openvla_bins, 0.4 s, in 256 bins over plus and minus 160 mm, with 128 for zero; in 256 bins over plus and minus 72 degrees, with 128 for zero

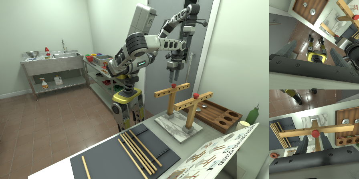R 248 -62 785, 0 90 44, 80 -26 54, 40. L 350 -291 832, 0 90 44, -58 36 -73, 110. Base. Camera 602, 0 -90 -44

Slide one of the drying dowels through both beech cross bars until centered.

87 98 119 128 128 128 93 128 128 128 128 128 128 255 128 128 128
